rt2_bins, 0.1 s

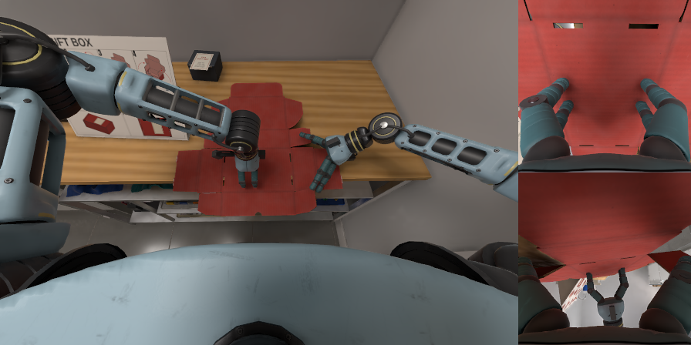R 399 -155 875, -2 73 -69, -100 -5 -2, 112, tips 19 -95 112, 19 95 113, -19 94 113, -19 -95 113. L 386 29 861, 16 0 -99, 99 1 16, 96, tips 18 56 131, 19 -56 131, -19 -56 131, -19 56 130. Base. Head 0 63. Camera 115 -2 1357, 46 0 -89, -1 -100 0

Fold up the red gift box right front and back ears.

0 128 138 134 128 130 127 0 128 128 128 128 128 128 128 128 128 128 128 128 129 129 127 128 136 128 39 128 128 128 128 128 128 128 128 128 128 128 128 128 128 128 128 128
